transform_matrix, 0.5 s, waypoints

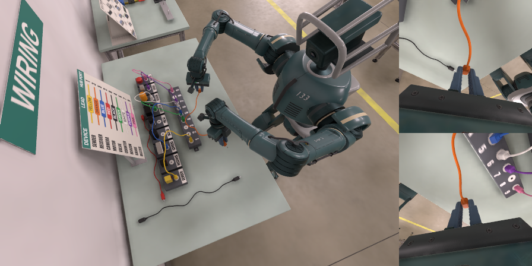R 415 -289 948, -10 -19 -98, 88 -48 0, 15. L 420 44 955, -12 24 -96, -89 -46 -1, 15. Base. Camera 615 372 1740, -12 -46 -88, -94 34 -5
right matrix: 0.466 0.879 -0.105 0.415 0.859 -0.477 -0.185 -0.289 -0.213 -0.004 -0.977 0.948; gripper: 0.015
left matrix: 0.445 -0.888 -0.117 0.420 -0.854 -0.460 0.243 0.044 -0.269 -0.008 -0.963 0.955; gripper: 0.015
base: 0.000 0.000 0.000

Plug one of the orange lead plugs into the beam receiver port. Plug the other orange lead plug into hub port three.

right matrix: 0.685 0.727 0.032 0.435 0.726 -0.686 0.036 -0.257 0.048 -0.001 -0.999 0.962; gripper: 0.000
left matrix: 0.677 -0.736 -0.007 0.442 -0.736 -0.677 0.010 0.037 -0.012 -0.001 -1.000 0.972; gripper: 0.000
